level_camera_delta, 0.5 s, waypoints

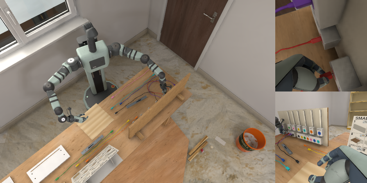R -383 1691 667, 44 62 65, 83 -1 -55, 15, tips 13 20 104, 13 59 105, 5 37 62, -8 34 55. L 361 1830 958, -1 69 -73, -36 -68 -64, 0, tips 11 -36 104, 12 -55 104, 6 -37 52, -8 -36 47. Base. Camera 1892, 4 88 48, 100 -5 0

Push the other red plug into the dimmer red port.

R501500499501501500501t500500500i500500500m500499500r500500500 L505501490499500499501t507474486i506528486m500500500r500500501 B500500500
